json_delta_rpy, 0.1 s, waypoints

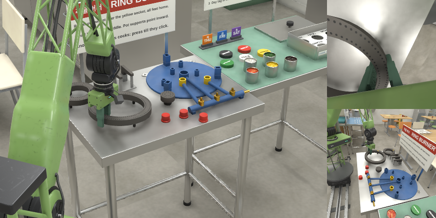R 652 102 819, -8 1 -100, -98 17 8, 24. Base. Camera -737 -646 1842, 80 30 -52, 36 -93 0

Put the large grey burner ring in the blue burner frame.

{"arm": {"position": {"x": 12.1, "y": -5.2, "z": 42.0}, "rotation": {"roll": 2.3, "pitch": 13.3, "yaw": -0.1}, "grip": 0.00}, "base": {"forward": -0.2, "left": 0.1, "turn_left": 0.0}}
